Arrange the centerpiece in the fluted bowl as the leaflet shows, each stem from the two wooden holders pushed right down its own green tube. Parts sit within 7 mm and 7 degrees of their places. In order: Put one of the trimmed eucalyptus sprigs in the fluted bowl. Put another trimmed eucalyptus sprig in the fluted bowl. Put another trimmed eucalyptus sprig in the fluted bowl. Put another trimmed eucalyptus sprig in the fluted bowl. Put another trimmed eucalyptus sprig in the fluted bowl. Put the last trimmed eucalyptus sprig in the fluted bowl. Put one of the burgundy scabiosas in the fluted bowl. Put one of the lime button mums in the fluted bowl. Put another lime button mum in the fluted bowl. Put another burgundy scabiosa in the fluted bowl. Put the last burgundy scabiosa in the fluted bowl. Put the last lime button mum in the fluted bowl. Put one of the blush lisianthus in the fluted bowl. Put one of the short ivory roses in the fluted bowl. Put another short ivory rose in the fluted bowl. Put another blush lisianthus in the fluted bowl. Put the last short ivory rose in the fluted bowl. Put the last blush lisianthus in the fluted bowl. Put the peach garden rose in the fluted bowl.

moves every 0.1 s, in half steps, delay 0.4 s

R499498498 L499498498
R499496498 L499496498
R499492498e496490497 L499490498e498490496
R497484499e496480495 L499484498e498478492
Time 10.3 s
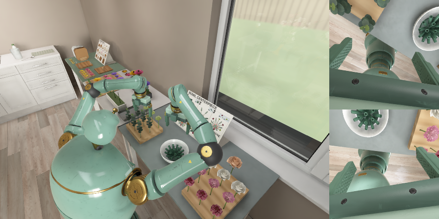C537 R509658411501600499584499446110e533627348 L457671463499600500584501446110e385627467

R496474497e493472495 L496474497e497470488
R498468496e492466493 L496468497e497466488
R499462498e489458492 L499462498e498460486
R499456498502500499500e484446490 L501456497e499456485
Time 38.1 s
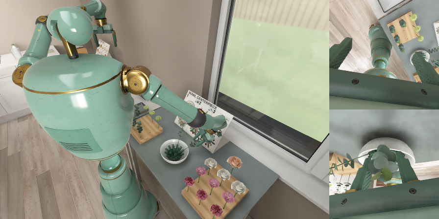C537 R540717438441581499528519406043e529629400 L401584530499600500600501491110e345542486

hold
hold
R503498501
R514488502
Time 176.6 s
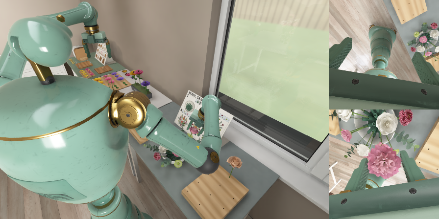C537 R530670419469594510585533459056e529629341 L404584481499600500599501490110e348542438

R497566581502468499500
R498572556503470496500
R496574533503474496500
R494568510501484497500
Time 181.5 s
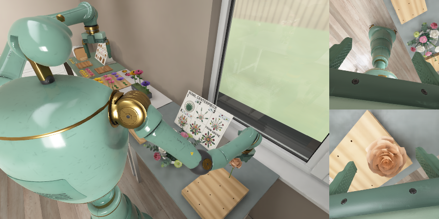C537 R584699385495599511599504512108e524635344 L404584481499600500599501490110e347542438

hold
R500500500500500500460
R500500500500500500460
R500498500500500500460
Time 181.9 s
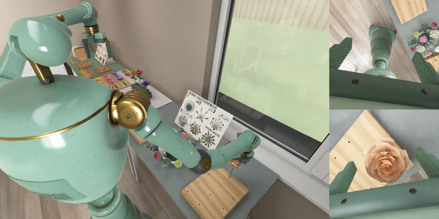C537 R584701386495599511599503512108e524636345 L404584481499600500599501490110e347542438

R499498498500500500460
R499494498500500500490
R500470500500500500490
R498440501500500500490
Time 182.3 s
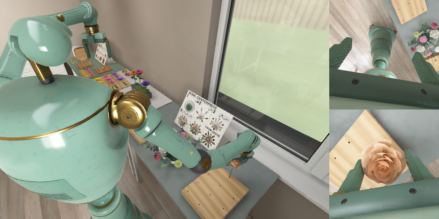C537 R584702386495599511599503512071e524636345 L404584481499600500599501490110e347542438

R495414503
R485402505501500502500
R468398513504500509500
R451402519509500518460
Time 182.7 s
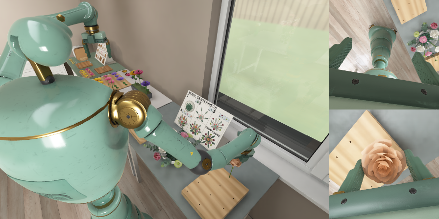C537 R584697386495599511599503512071e524636344 L404584481499600500599501490110e347542438

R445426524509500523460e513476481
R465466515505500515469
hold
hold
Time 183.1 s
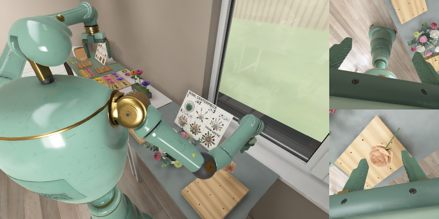C537 R579677388493599514599506512047e526632338 L404584481499600500599501490110e347542438

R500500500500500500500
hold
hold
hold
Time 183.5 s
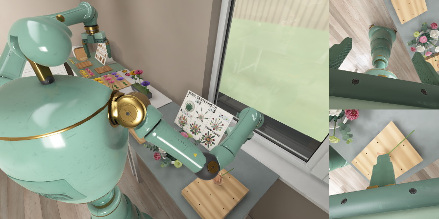C537 R573670391485597517598513512000e527629335 L404584481499600500599501490110e347542438

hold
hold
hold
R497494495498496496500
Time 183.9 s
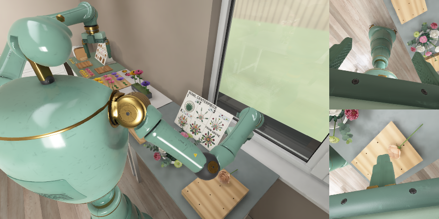C537 R573670391485597517598513512000e527629335 L404584481499600500599501490110e347542438

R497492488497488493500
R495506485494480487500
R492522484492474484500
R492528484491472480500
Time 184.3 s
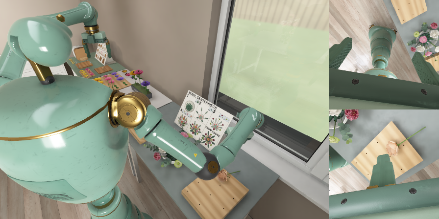C537 R573670391485597517598513512000e527629335 L404584481499600500599501490110e347542438

R493528486491470480500
R494526487491470480500
R494526487492472479500
R494526487492472479500e466528494
